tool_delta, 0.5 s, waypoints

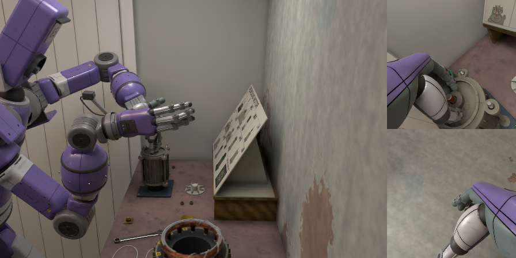R -49 258 861, 79 -17 59, 58 -10 -81, 96, tips 15 -12 123, 21 106 124, 4 106 125, -13 107 122. L -152 570 1319, 1 100 1, -22 1 -98, 30, tips 14 -22 125, 25 -67 126, 6 -68 125, -10 -43 56. Base. Camera 747, 0 35 94, 100 0 0

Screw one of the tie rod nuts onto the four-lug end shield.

R500500500500500500500t500500500 L500499452500500500510t501503500i499493500m500495500r500502509 B500500500
